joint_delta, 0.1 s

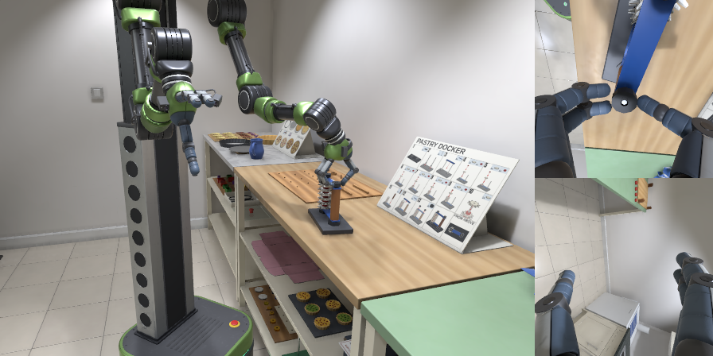R joints 35 9 121 0 -106 -1, 533 -537 374, 73 -50 -45, 37 -25 89, 126, tips 0 -75 146, 12 74 147, -12 74 147. L joints -26 26 66 -38 -82 -104, 616 28 148, -1 -1 -100, 67 74 -1, 29, tips 0 24 130, 12 -24 131, -12 -21 131. Torso joints 824. Base. Camera 966 -1069 482, -46 85 -26, 88 48 1

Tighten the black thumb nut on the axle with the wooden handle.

R500500501500500500500i500500500m500500500 L501595344506315825501t500500500i500500500m500500500 B500500500
